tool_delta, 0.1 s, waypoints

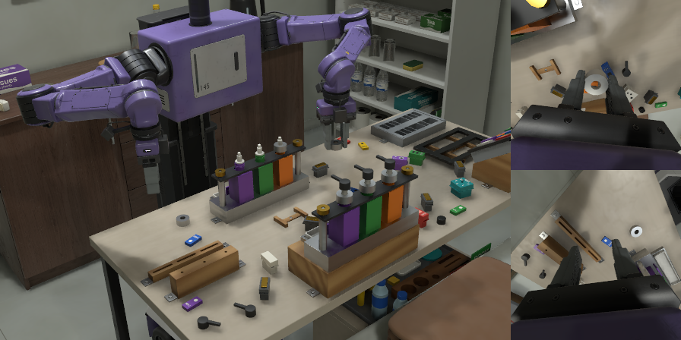R -275 725 1313, 0 100 0, -14 0 99, 50. L 182 757 1549, 0 100 -1, 99 0 17, 35. Base. Camera 926, -2 47 88, 100 5 0

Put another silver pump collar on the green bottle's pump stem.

R500500500501500499500 L509439473500501458490 B500500500
